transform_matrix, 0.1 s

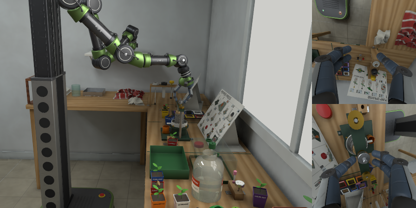R 670 -8 1032, -23 1 -97, -97 6 23, 36, tips 0 -27 145, 12 26 146, -12 26 146. L 335 542 1195, 0 0 -100, -3 100 0, 60, tips 0 39 145, 12 -38 147, -12 -38 146. Base. Camera 490 -1621 1451, 2 96 -27, 100 -1 3
right matrix: -0.059 -0.972 -0.227 0.670 -0.998 0.058 0.014 -0.008 -0.001 0.227 -0.974 1.032; gripper: 0.036; thumb: 0.000 -0.027 0.145; index: 0.012 0.026 0.146; middle: -0.012 0.026 0.146
left matrix: -1.000 -0.030 0.005 0.335 -0.030 1.000 0.001 0.542 -0.005 0.001 -1.000 1.195; gripper: 0.060; thumb: 0.000 0.039 0.145; index: 0.012 -0.038 0.147; middle: -0.012 -0.038 0.146
base: 0.000 0.000 0.000

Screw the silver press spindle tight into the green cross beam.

right matrix: 0.167 -0.963 -0.213 0.672 -0.986 -0.163 -0.036 -0.007 0.000 0.216 -0.976 1.032; thumb: 0.000 -0.028 0.145
left gripper: 0.061; thumb: 0.000 0.039 0.146; index: 0.012 -0.038 0.146; middle: -0.012 -0.039 0.146
